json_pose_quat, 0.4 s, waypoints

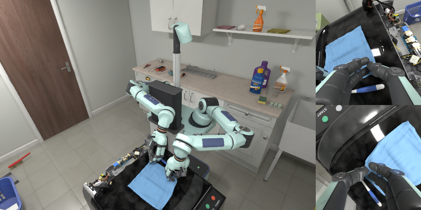R -490 -345 1009, -3 18 -98, -80 59 13, 0, tips 0 -10 177, 15 9 178, -15 9 179. L -499 -186 1038, -51 0 -86, 19 98 -11, 0, tips 0 7 176, 15 -6 178, -15 -6 178. Camera -961 -733 1869, 59 60 -54, 69 -73 -6
{"right": {"position": [-0.490, -0.345, 1.009], "rotation": [0.027, -0.447, 0.890, 0.086], "gripper": 0.000, "thumb": [0.000, -0.010, 0.177], "index": [0.015, 0.009, 0.178], "middle": [-0.015, 0.009, 0.179]}, "left": {"position": [-0.499, -0.186, 1.038], "rotation": [0.262, -0.106, -0.959, 0.030], "gripper": 0.000, "thumb": [0.000, 0.007, 0.176], "index": [0.015, -0.006, 0.178], "middle": [-0.015, -0.006, 0.178]}}

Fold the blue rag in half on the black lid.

{"right": {"thumb": [0.000, 0.016, 0.164], "index": [0.015, -0.010, 0.170], "middle": [-0.015, -0.011, 0.169]}, "left": {"gripper": 0.025, "thumb": [0.000, 0.025, 0.176], "index": [0.015, -0.028, 0.178], "middle": [-0.015, -0.028, 0.178]}}
